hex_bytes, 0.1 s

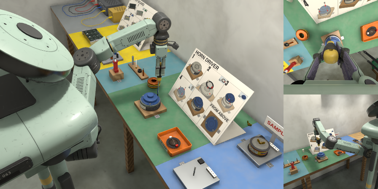R 87 693 1073, 1 100 0, 11 0 -99, 31. Base. Camera 924, 0 62 79, 100 0 0

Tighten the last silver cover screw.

7FB8088007FB7F4AD8FF5800800800
